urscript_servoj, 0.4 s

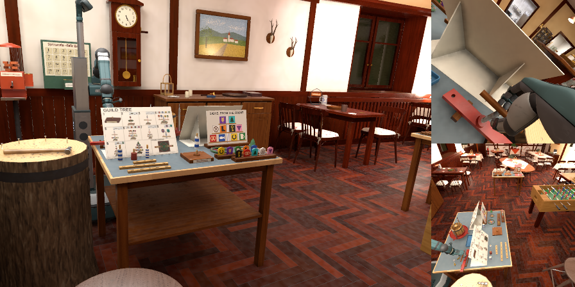R joints 95 62 71 10 0, 14 -713 906, 0 0 -100, -8 -100 0, 29, tips 15 25 124, 21 68 125, 4 69 125. Torso joints 724. Base. Camera -317 -2691 1311, 46 85 -25, 88 -46 5
servoj([1.6566, 1.0904, 1.2371, 0.1725, -0.0058])
rq_move(178)
set_thumb([0.015, 0.025, 0.124])
set_index([0.021, 0.068, 0.125])
set_middle([0.004, 0.069, 0.125])
set_torso([0.724])
set_base([0.000, 0.000, 0.0000])

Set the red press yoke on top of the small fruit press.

rq_move(207)
set_thumb([0.015, 0.029, 0.124])
set_index([0.021, 0.062, 0.125])
set_middle([0.004, 0.063, 0.125])
set_base([0.000, 0.000, -0.0003])
